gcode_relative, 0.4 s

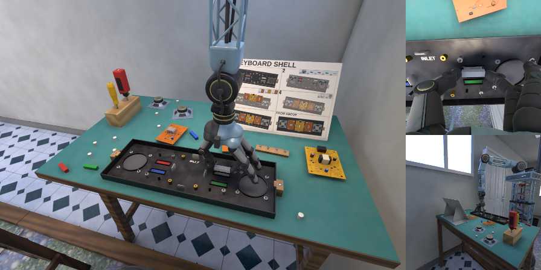R 520 -226 45, -3 -1 -100, 12 -99 1, 51, tips 0 -38 176, 30 111 167, 0 36 178, -30 111 167. Base. Camera 87 -413 523, 69 41 -60, 48 -88 -4

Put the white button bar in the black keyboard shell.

G91 G1 X-2.2 Y1.5 Z-10.9 A0.0 B0.1 C0.4 S36.1
